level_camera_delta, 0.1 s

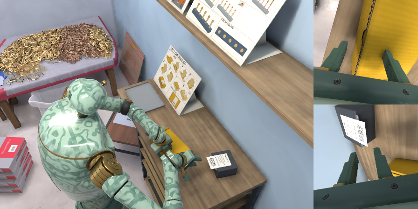R 154 1198 766, 66 65 38, -62 75 -23, 30. L -6 1275 885, 18 98 13, 78 -22 59, 66. Base. Camera 1346, -3 71 70, 100 4 0

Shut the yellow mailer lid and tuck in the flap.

R498506492496508486500 L500507501500500501499 B500500500
